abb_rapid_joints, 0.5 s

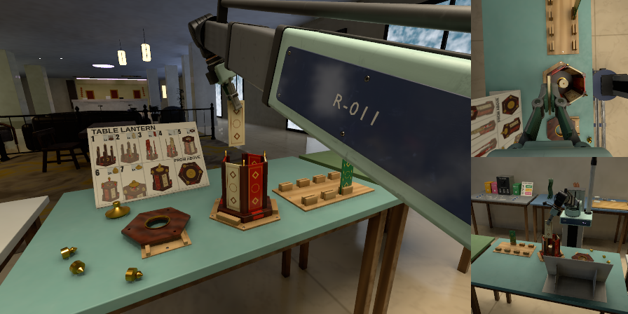R joints 1 110 145 145 -26 -108 80, 755 -108 344, 0 -42 -91, -100 0 0, 3. Torso joints 663. Camera 102 209 365, 87 -42 -26, -43 -90 -2
MoveAbsJ [1.0,110.0,145.1,145.0,-26.4,-107.5,80.2], vmax, fine, tool0;
g_MoveTo 2.9;
Set_torso [662.8];

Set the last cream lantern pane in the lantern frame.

MoveAbsJ [0.6,109.2,143.2,143.1,-26.2,-107.0,81.0], vmax, fine, tool0;
g_MoveTo 0.0;
